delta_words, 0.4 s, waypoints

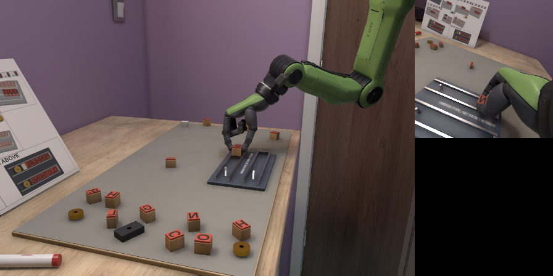R 76 270 822, -8 95 -29, -95 1 31, 9, tips 15 30 124, 15 63 125, 7 45 63, -10 43 55. Base. Camera 320, 0 29 96, 100 0 0

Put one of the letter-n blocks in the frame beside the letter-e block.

R down 7 away 3 tipaway 0 close 9t502520493i503481493m500500500r500499500 B500500500
